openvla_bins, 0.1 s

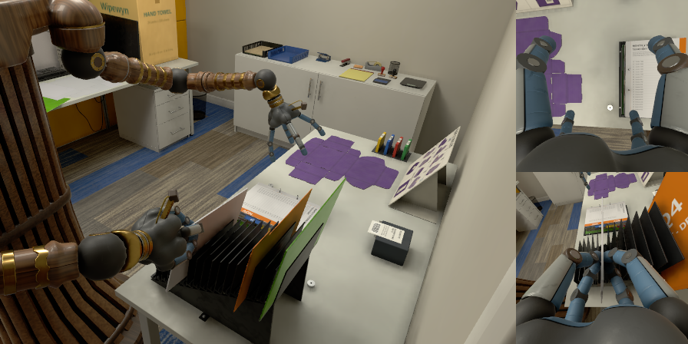R -164 143 882, 37 0 93, 27 96 -11, 3, tips 0 -11 177, 12 1 177, 2 11 177, -10 -2 177. L 155 -106 1435, 45 84 30, 12 27 -95, 195, tips 0 110 179, 110 0 179, 0 -110 179, -110 0 179. Base. Camera 896, 6 -85 -53

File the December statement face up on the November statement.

132 113 116 128 128 128 0 128 128 128 128 128 128 128 128 128 128 128 128 128 128 128 128 128 128 255 128 128 128 128 128 128 128 128 128 128 128 128 128 128 128
